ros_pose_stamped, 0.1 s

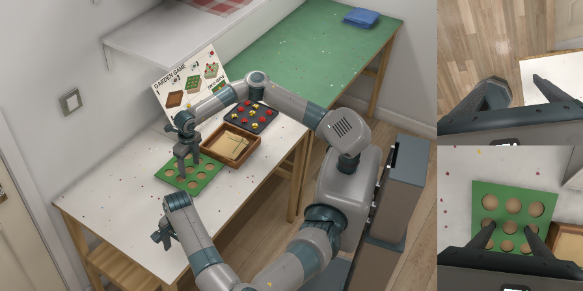R 666 -63 20, 0 0 -100, -20 -98 0, 83. L 446 412 172, 0 0 -100, 97 -24 0, 128. Base. Camera 26 1073 1390, 29 -66 -69, -92 -39 -2
right_pose: {position: {x: 0.6664, y: -0.0634, z: 0.0205}, orientation: {x: 0.995, y: -0.100, z: 0.000, w: 0.002}}
right_gripper: {position: 0.0827}
left_pose: {position: {x: 0.4458, y: 0.4117, z: 0.1721}, orientation: {x: 0.787, y: 0.617, z: 0.001, w: 0.002}}
left_gripper: {position: 0.1280}
base: {forward: 0.0000, left: 0.0000, turn_left: 0.000}

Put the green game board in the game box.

right_pose: {position: {x: 0.6669, y: -0.0634, z: 0.0285}, orientation: {x: 0.995, y: -0.100, z: -0.001, w: 0.003}}
right_gripper: {position: 0.0698}
left_pose: {position: {x: 0.4460, y: 0.4116, z: 0.1720}, orientation: {x: 0.787, y: 0.617, z: 0.001, w: 0.001}}
base: {forward: -0.0001, left: 0.0001, turn_left: 0.000}
